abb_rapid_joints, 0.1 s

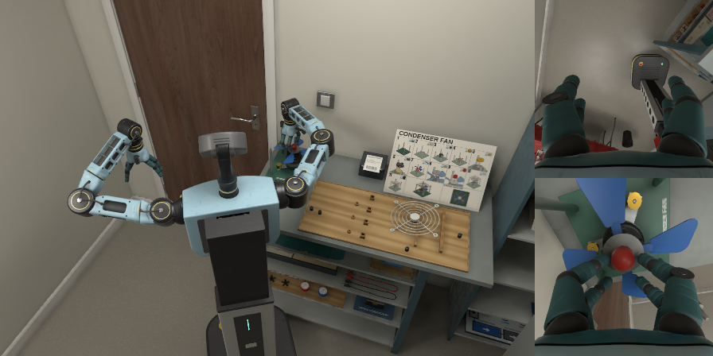R joints 98 43 -101 62 -82 88 62, 589 -335 148, 0 0 -100, -72 69 0, 34, tips 19 -25 131, 19 25 131, -19 25 131, -19 -25 131. L joints 126 80 -91 121 -65 115 -43, 339 322 313, 0 0 -100, 0 -100 0, 112, tips 19 66 131, 19 -66 131, -19 -66 131, -19 66 131. Torso joints 733. Base. Camera -994 19 1457, 72 -11 -69, -18 -98 -4
T_ROB_R: MoveAbsJ [98.3,42.8,-101.5,61.5,-82.1,87.8,61.6], vmax, fine, tool0;
T_ROB_R: g_MoveTo 34.4;
T_ROB_R: Set_thumb [18.6,-25.3,131.1];
T_ROB_R: Set_index [18.6,25.3,130.8];
T_ROB_R: Set_middle [-18.6,24.7,130.7];
T_ROB_R: Set_ring [-18.6,-24.9,131.2];
T_ROB_L: MoveAbsJ [126.0,79.9,-91.4,121.1,-65.4,115.1,-43.3], vmax, fine, tool0;
T_ROB_L: g_MoveTo 111.7;
T_ROB_L: Set_thumb [18.6,66.1,131.1];
T_ROB_L: Set_index [18.6,-66.1,131.0];
T_ROB_L: Set_middle [-18.6,-66.1,131.0];
T_ROB_L: Set_ring [-18.6,66.1,131.0];
Set_torso [732.5];
Set_base [0.0,0.0,0.0];

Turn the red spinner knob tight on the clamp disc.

T_ROB_R: MoveAbsJ [99.1,45.2,-102.0,66.8,-82.2,87.4,26.3], vmax, fine, tool0;
T_ROB_R: Set_index [18.6,25.4,130.8];
T_ROB_R: Set_middle [-18.6,25.0,130.8];
T_ROB_R: Set_ring [-18.6,-24.8,131.2];
T_ROB_L: MoveAbsJ [125.9,80.0,-91.4,121.3,-65.5,115.0,-43.3], vmax, fine, tool0;
Set_torso [733.4];
Set_base [0.0,0.1,0.0];
